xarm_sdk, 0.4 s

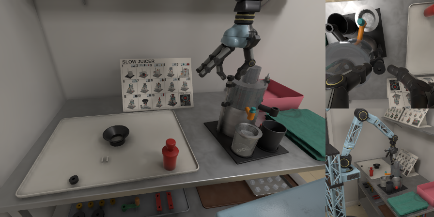R 600 -97 294, 0 0 -100, 23 97 0, 33, tips 0 -29 176, 30 124 157, 0 27 178, -30 121 161. Camera 83 333 500, 83 -24 -51, -28 -96 1
arm.set_servo_cartesian([600.3, -97.0, 294.2, -180.0, 0.0, 166.6])
arm.set_gripper_position(184)
arm.move_thumb(0.0, -29.2, 175.9)
arm.move_index(30.3, 124.2, 157.4)
arm.move_middle(0.0, 27.0, 178.0)
arm.move_ring(-30.3, 120.7, 160.5)

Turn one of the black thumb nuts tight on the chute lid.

arm.set_servo_cartesian([599.6, -96.8, 294.6, -180.2, -0.2, 208.5])
arm.set_gripper_position(133)
arm.move_thumb(0.0, -24.3, 175.8)
arm.move_index(30.3, 124.5, 157.6)
arm.move_middle(0.0, 21.9, 178.0)
arm.move_ring(-30.3, 125.3, 156.2)
